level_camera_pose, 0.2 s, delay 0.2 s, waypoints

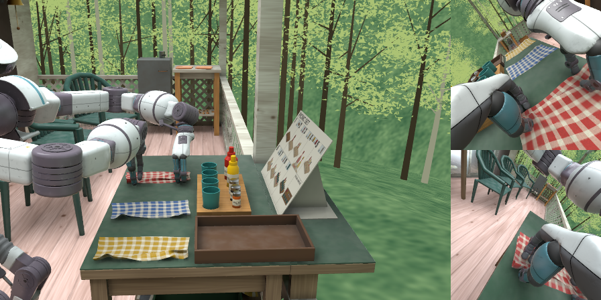R -343 612 1511, 0 100 1, -6 -1 100, 24, tips 21 34 154, 30 79 155, 6 79 155. L -169 612 1532, 0 100 1, -6 -1 100, 23, tips 22 -36 153, 30 -80 155, 6 -79 155. Base. Camera 633, 0 31 95, 100 -1 0
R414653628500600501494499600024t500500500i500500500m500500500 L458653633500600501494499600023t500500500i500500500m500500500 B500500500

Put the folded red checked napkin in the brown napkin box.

R414654630499600501494499600008t501509499i500492500m500492500 L458654636500600502494498600011t500495500i500509499m500508500
